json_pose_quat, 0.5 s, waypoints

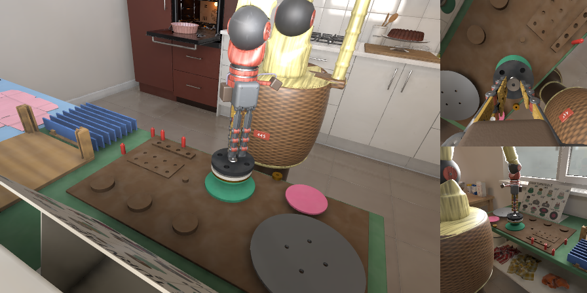R 468 -4 142, 0 0 -100, -77 -63 0, 33. Camera 998 178 483, -78 -33 -53, -43 90 7
{"arm": {"position": [0.468, -0.004, 0.142], "rotation": [0.002, -0.904, 0.427, 0.000], "gripper": 0.033}}

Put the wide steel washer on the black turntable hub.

{"arm": {"position": [0.469, -0.004, 0.123], "gripper": 0.029}}
